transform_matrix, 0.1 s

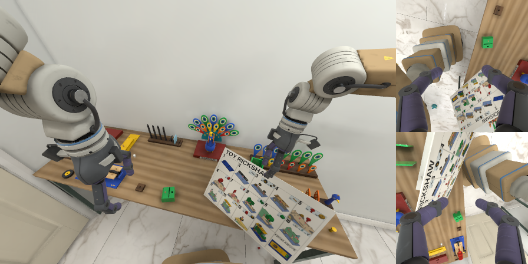R 322 -268 1119, -18 21 -96, -87 43 25, 45, tips 0 -31 146, 0 30 147. L 271 145 1192, 0 0 -100, 100 -9 0, 65, tips 0 41 146, 0 -41 146. Base. Head -7 41. Camera 100 -12 1497, 75 -9 -66, -12 -99 0
right matrix: -0.467 -0.867 -0.176 0.322 -0.878 0.430 0.212 -0.268 -0.108 0.253 -0.961 1.119; gripper: 0.045; thumb: 0.000 -0.031 0.146; index: 0.000 0.030 0.147
left matrix: 0.087 0.996 0.001 0.271 0.996 -0.087 -0.002 0.145 -0.002 0.002 -1.000 1.192; gripper: 0.065; thumb: 0.000 0.041 0.146; index: 0.000 -0.041 0.146
base: 0.000 0.000 0.000
head: -0.125 0.715

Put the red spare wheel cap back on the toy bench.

right matrix: -0.639 -0.734 -0.231 0.341 -0.766 0.580 0.277 -0.310 -0.070 0.354 -0.933 1.085; thumb: 0.000 -0.032 0.146; index: 0.000 0.031 0.147
left matrix: 0.087 0.996 0.000 0.271 0.996 -0.087 -0.002 0.145 -0.002 0.001 -1.000 1.192; gripper: 0.066; thumb: 0.000 0.042 0.146
base: 0.000 0.000 0.001
head: -0.127 0.716
